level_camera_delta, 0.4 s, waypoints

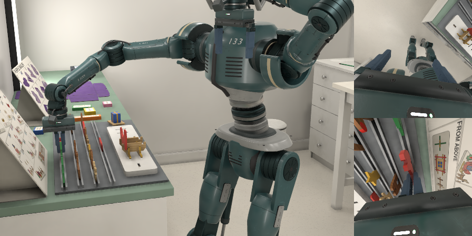R -426 570 1610, 1 100 0, -97 1 -25, 5. L 160 189 1352, 0 100 0, -62 0 78, 110. Base. Camera 620, 0 27 96, 100 1 0

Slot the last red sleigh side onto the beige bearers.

R542436503501500500495 L500500500 B500500500
